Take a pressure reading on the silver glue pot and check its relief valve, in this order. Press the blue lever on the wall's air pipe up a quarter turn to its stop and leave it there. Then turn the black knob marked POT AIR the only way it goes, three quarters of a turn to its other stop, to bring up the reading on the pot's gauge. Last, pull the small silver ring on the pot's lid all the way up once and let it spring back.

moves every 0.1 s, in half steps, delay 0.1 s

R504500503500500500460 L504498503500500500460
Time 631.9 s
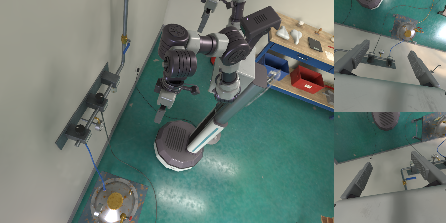C557 R576635462500600500473500404104e617592509 L532649346500600500473500404104e581597384

R500502500495506496460 L499502503499498498460
R495506496490518490460 L492508502496494493460
R485514492482532480460 L486514503495492487500
R474520489477546469460 L479518507491490480500
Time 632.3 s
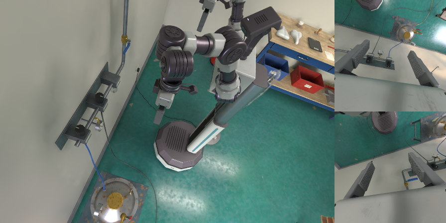C557 R575636461508599493462496408082e613594512 L530651346505600499477500403104e575599388

R465522485473556462460 L475522509487490475500
R461522482471560459460 L473526512481494469462
R462524480472562456460 L473528510479500466500
R463522477474562455460 L472530506478508467500
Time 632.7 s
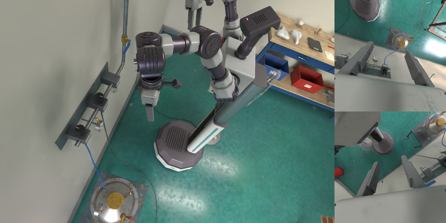C557 R565641457528590466426498433046e602602521 L523656348527595488480493402075e558612400

R463522477476562456460 L473530501478514467500
R460520476475562454463 L473528501480520467500
R455522476475560452500 L474526503483526468500
R449526477475560452500 L474524503486528469500
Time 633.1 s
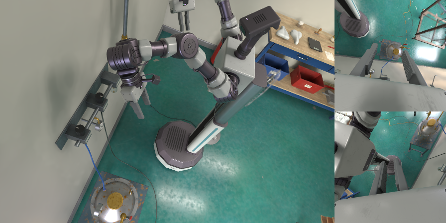C557 R556646451534570438407519470010e594611530 L516663348546583469464486408063e546627408

R446526479475558452500 L472524503488530470500
R444528480472558452500 L474524503490530469500
R440530480470558453500 L473524501493532470500
R436532482470558453500 L474524498494532472500
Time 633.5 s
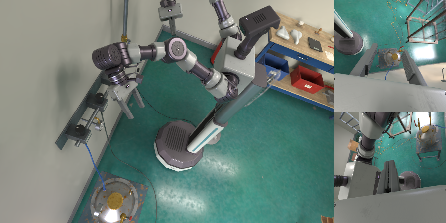C557 R543653447524545414414550503000e590621540 L510668348555569453442491419063e540639412

R434534483469558455500 L472524499494532472500
R432540484466560457500e487564548 L470526500496534471500
R428544489466564462500 L469528501497536472500
R425548495467566463500 L468528499497534474500
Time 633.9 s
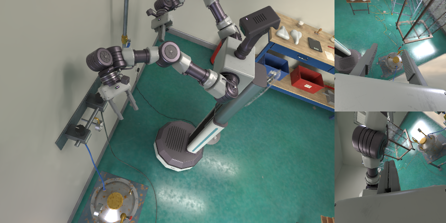C557 R527661444494520402440577520000e587633549 L502674348555555437423503436063e537648417

R425554499467568468500 L466530500496536475500
R425560504470570473500e475570518 L462532497496538475500
R425564508475574479500 L458538498497538477500
R427570516480578484500 L454542499496538480500
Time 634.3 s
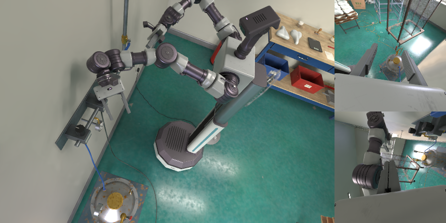C557 R510674444449506414469592525000e583646552 L493681348545544422411517458063e536656422

R433574522484580488500 L450544500496540484500
R438576529488582490500e440558439 L446548501498542488500
R445574534494582497500e434562420 L445550502501540493500
R455572535496582502500e429568397 L443550503501538497500
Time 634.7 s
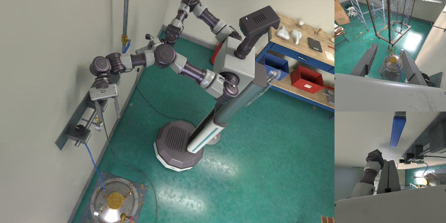C557 R497691450411505455491596528000e571658542 L481692348525539411405526485063e537661427

R453554527498566505500e444556396 L444552505501536502500
R444530510500542509500 L443554508503534505500
R442496497501520511500 L444554510506532511500
R454474495502508508500 L446552513508530514500
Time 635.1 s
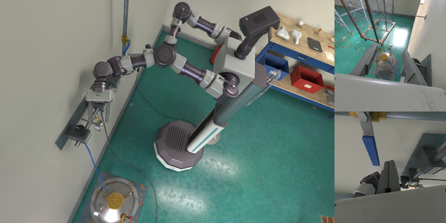C557 R485698453401500487496595530000e563666525 L468703349501541409403523509063e537662428

R474452498499504507500 L448550514511528517500
R491434500496502509500 L451548515512526518500
R502422504495502512500 L458544511514520518500e494512489
R505406513494504514500 L464538510513516516500e497516490
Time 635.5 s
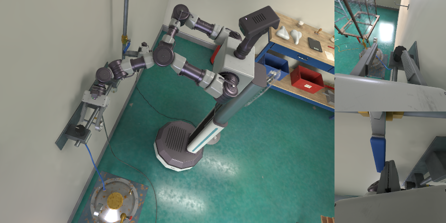C557 R481689453401496489493596529000e563666525 L457715352480547414404510527063e537662427

R509410529493504513500 L473528510512514514500e494512489
R513416541494506510500 L482522509510512510500e495512491
R515424553495508507500 L493508508506506508500
R519434565495510507500 L502502508
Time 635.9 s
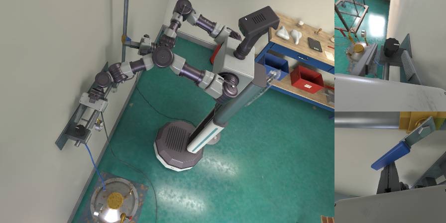C557 R482676459401490493489596526000e566660531 L451720352470551419406500535063e537663427

R520446571495510507500 L506496506
R519460574496508505500
R514472569496506505500 L507494505
R511478562497506504500 L506492508
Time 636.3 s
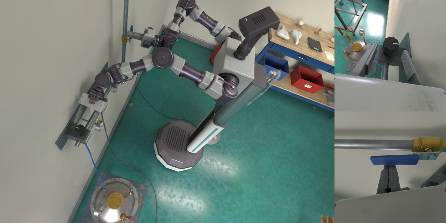C557 R485670469401488497488596524000e570655538 L451721352470551420406500535063e537663427

R506484554
R508484553 L508492514
R508482553 L509490520
hold
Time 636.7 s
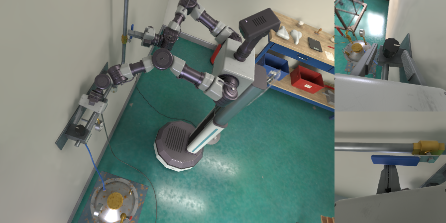C557 R485670469401488497488596524000e571654539 L451721351470551420406500535063e537663428

hold
R510484536 L506494506502502499500
R516484517 L501498497507502496500
R538486491 L497506486513500495500
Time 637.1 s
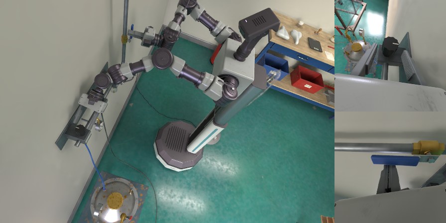C557 R485670469401488498488596524000e570654538 L450721352470554421407500536063e537662426

R568488466499504503540 L497512474516500496500
R594492447503500501540 L499516464514500497500
R597496435503498501540 L499516460512500496460
R577502445503500501540 L498518462507500496460
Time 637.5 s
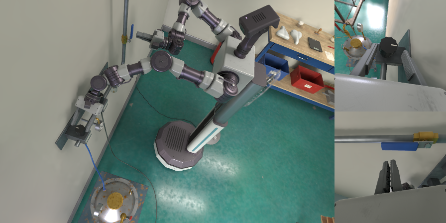C557 R502668462401487500487596524013e570641525 L449724347472562427407500536063e533663415

R551504464500500500540 L495516478505500497460
R527502488500500500540 L496506497502500499460
R511500508500500500540 L499496512500500500460
R508498514500500500540 L504492516498500501460
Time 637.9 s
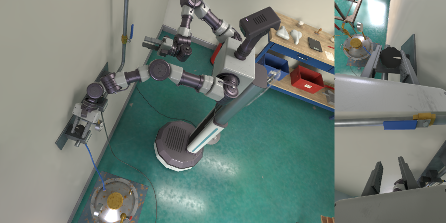C557 R508669456401487499487596524049e570638520 L447727342473564428406500535042e533665410

R509496509500500500540 L505492518501502502490
R508496502500500500540 L505492518500502500490
R505498504498500501537 L507492517500500500490
hold
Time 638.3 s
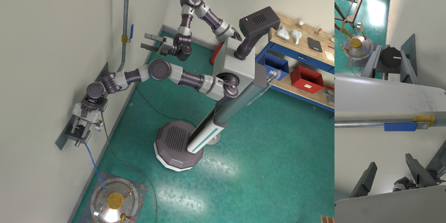C557 R508669457401487499487596524085e570638520 L447727342473564428406500535041e533665410

R506498506500500500500
L505492518
hold
hold
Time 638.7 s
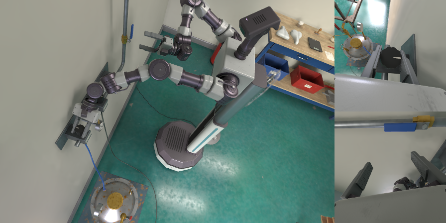C557 R508668457401487499487596524104e570638520 L447727342473564428406500535041e533665410

hold
R504498507
R506498508
R507498510
hold
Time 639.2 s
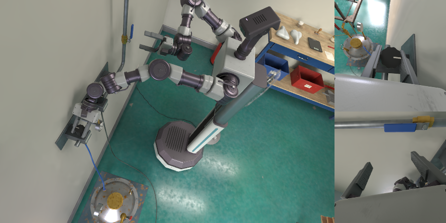C557 R508668457401487499487596524104e570637521 L447727342473564428406500535041e533665410

hold
hold
L501492520498522501500e505490527
L498492522500544500500e512474544
L497492524500568500500e515460540
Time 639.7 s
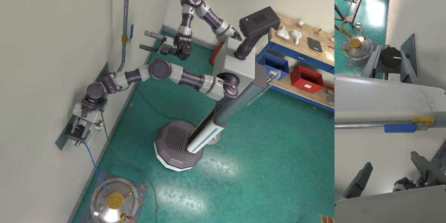C557 R508668457401487499487596524104e570637521 L447727342466564431410500544041e534662414

L498492526500584500500e511456517
R505498502 L501494527500596500500e505462479
L505494527499606498500e495472428
L510494527501610497500
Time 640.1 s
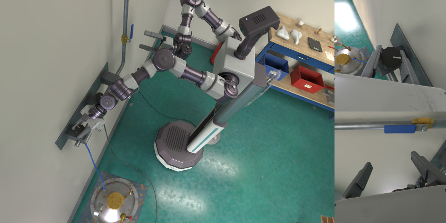C557 R508669458401487499487596524104e570637521 L444727346432563464453500588041e535654410

L512494523502608499500
L516494517500592500500
L517494511501570502500
L518494504501554502500
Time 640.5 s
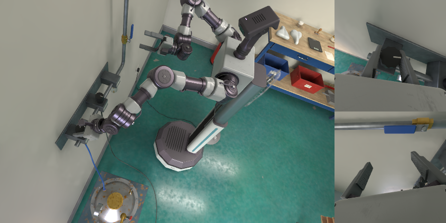C557 R508668458401487499487596524104e570637521 L443727351425564517522500597041e535660379

L520494499501536502500
L517494493501514502514
L514494488501486502500
L512494484501460502500
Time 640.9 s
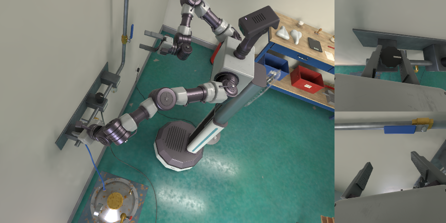C557 R508669458401487499487596524104e570637521 L444727351430564532541500591045e537663370

L506496490500438500500e471478645
R502500508 L501498497500422500500e478492675
L497498495498408501500
L501498493499396498500
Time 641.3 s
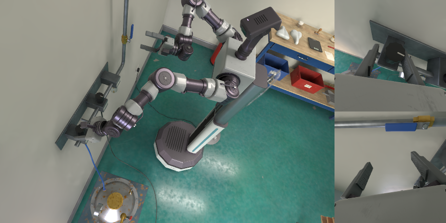C557 R509668457401487499487596524104e570637521 L445727348423564497495500600055e533658403

L508496489500390500500
L514492484498390501500
L518492486496400502500
L516494492496412502460
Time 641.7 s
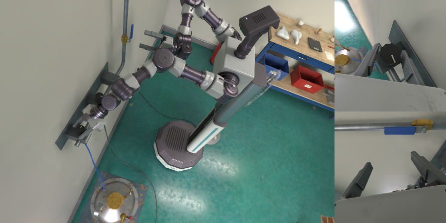C557 R509668458401487499487596524104e570638521 L446727345447565445428500570055e535662419

L512498498499436503460
L507496501499464503460
L505496502498496501460
L498494508500528500460
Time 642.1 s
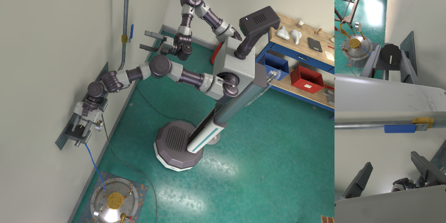C557 R509668457401487499487596524104e570638521 L448727344472564428407500537042e533666414

L494496510500556500490e509488538
L493496513500576500490e509486534
L492496515500590500490e505480504
L495496516500600500500e493482458
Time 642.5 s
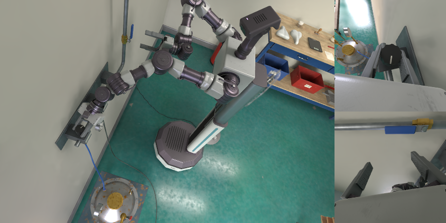C557 R509668458401487499487596524104e570638521 L446727345445564447431500572041e535662419

L496498518500608500500e487490403
L499498519499610498500
L504496516500604500500
L506496511500584500500
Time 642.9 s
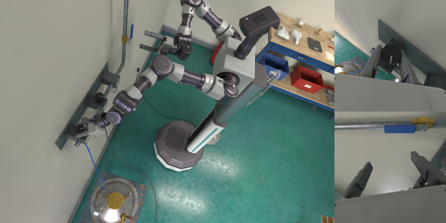C557 R509668458401487499487596524104e570638521 L444727349423564500500500600042e532662393

L506498508500564500500e523528336
L506496503501544502500e531522368
R499500503 L505496502501526502514
L503496496502498504500
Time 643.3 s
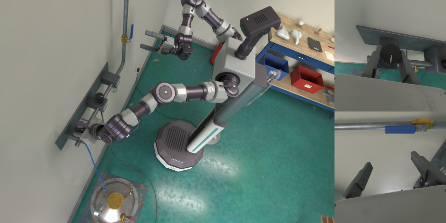C557 R509668458401487499487596524104e570638521 L445727351430565531541500591041e537666368

L501496493502472504500
L502498495501448502500e471488636
L503496496500430500500e475498670
R506498506 L503492496498416501500
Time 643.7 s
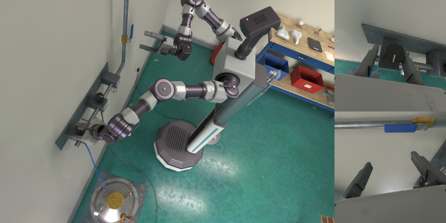C557 R508669457401487499487596524104e570638521 L445727349424564514518499598056e532663392

L506494490498402501500
L512496484498392501500
L513494482498390501500
L513494486498394501500e504538537
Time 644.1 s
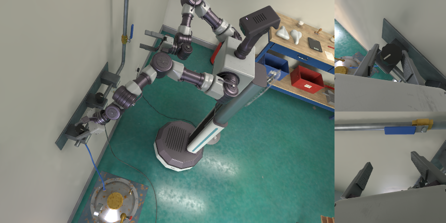C557 R509668458401487499487596524104e570637521 L446727347434564462450500587056e535663419

L513496491498406501500
L512496496498424501460
L510494497498450501460
L511494499498480501460
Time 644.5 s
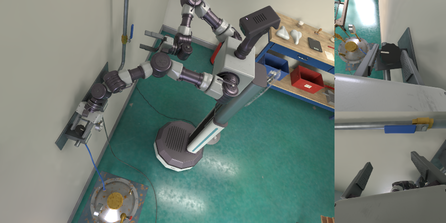C557 R508669458401487499487596524104e570638521 L447727345468564430409500542051e533668414

L505496504498514501460
L497494511500542500460
L493496513500568500490e511490546
L492496515500588500490e509482525
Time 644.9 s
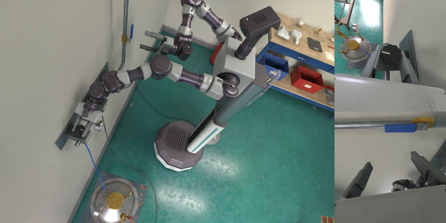C557 R509668458401487499487596524104e570637521 L447727344459564435416500554042e534667420

L493496517500600500490e497484481
L497496520500608500500
L500496521500610500500
L503496519500608500500
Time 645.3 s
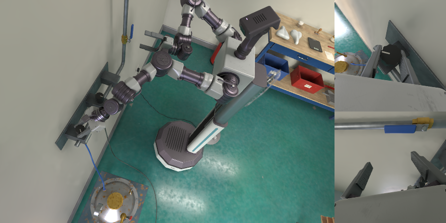C557 R508668458401487499487596524104e570638521 L444727348426564479473500596041e532665409

L508496514500590500500
L507496510500572500500
L507496505501552502500
R500500504 L508496502501538502500
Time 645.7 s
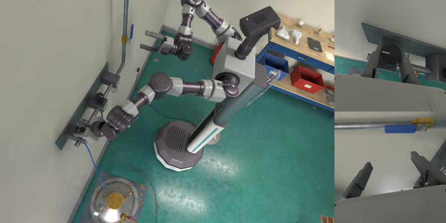C557 R509668458401487499487596524104e570638521 L444727351427564524531500595042e534668378

R503500501 L512496496501524502500
R504498498 L512496493501514502500
hold
hold
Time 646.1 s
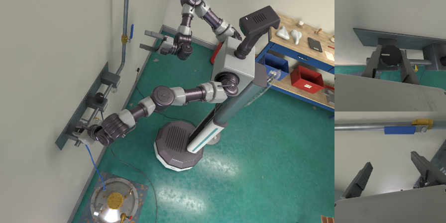C557 R508668458401487499487596524104e570638521 L444727352431564533543500590041e536670369

hold
L511494492500502500520
L515490490500500500500
L528476485503496501500
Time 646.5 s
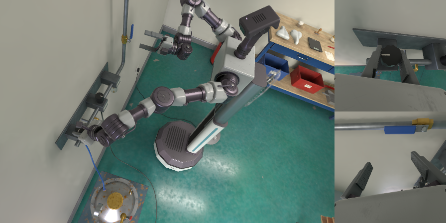C557 R508668458401487499487596524104e570638521 L445726351431564533543500590047e537669369

L540466481501488502500
L552482461482478500500
L560510438463474499500
R504500507 L564548411444480496500
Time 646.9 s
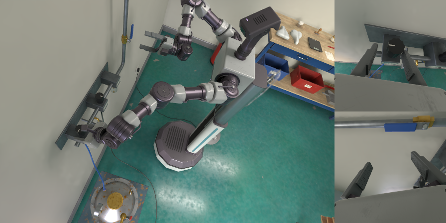C557 R509668458401487500487596524104e570637521 L452723344427565521533507594061e533666382

R503498494 L562578399434490490500
L566600403433504481500
L573604420438516474461
R504500503 L578604438445526468500
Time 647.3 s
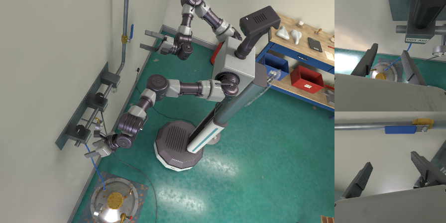C557 R509668457401487499487596524104e570638521 L466740324433573488533544584061e532684392

L584604448451532463500
L587604456458536459500
L589604459460538455500
L592606460464544454500
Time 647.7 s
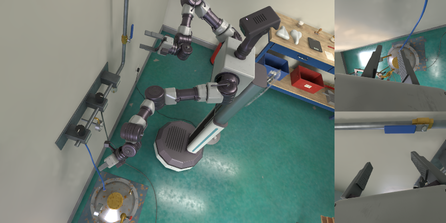C557 R509668458401487499487596524104e570637521 L482763314450583475564555554032e536704390

L591604463466546453500
L596602462469550451500e542580477
L594598468472552452500e546576480
L595594470476552451500
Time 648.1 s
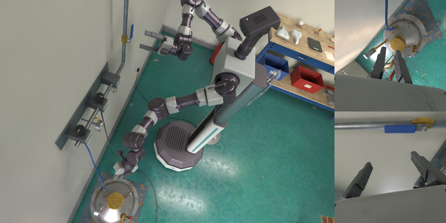C557 R509668458401487499487596524104e570638521 L501785305471590468592535515022e545722385

L591590474479552452500
L575572478484544461500
L555552484488532473500
L530526493494518485500
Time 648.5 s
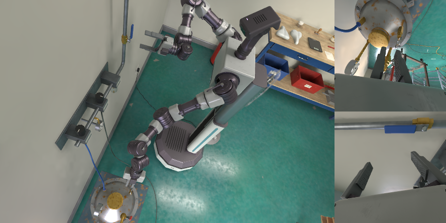C557 R509668458401487499487596524104e570638521 L518803300487592463597505478022e555734382

hold
hold
hold
L503496501
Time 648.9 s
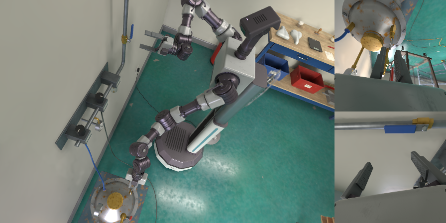C557 R509668458401487499487596524104e570638521 L520805299489592462596500473022e556735382

hold
L505494502
hold
L504494503
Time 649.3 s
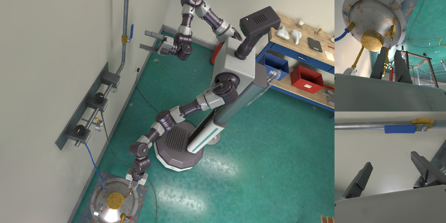C557 R509668458401487499487596524104e570638521 L520805299489592462596500473022e556735382

hold
hold
L502512495498500501500
L501526488
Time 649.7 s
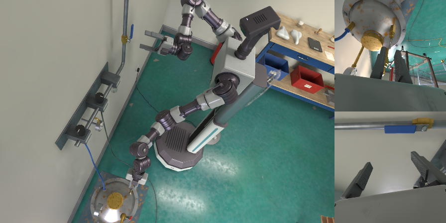C557 R509668458401487499487596524104e570638521 L520805299489592462596500473022e557735381

L500542484
L499548480497500499500
L499542485
L499524489
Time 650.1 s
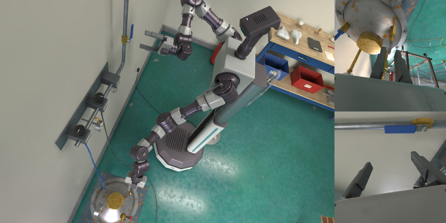C557 R509668458401487499487596524104e570638521 L520814295490591461596499473022e558735376

L501510497
hold
L504496503
L503496501501500502478
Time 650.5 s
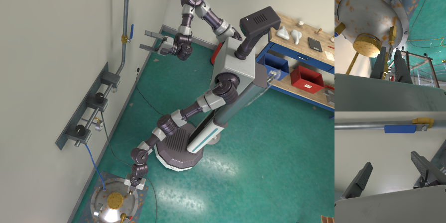C557 R509668458401487499487596524104e570638521 L519817294489591460596500473022e559735375

hold
hold
hold
hold
